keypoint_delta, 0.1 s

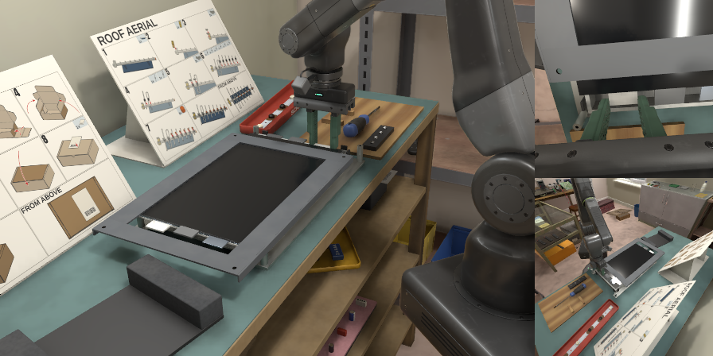R 94 497 1093, 0 100 0, -88 0 48, 34. Base. Camera 549, -2 47 88, 100 4 0

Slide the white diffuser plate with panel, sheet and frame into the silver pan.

R506498510469501517529501484 B500500500
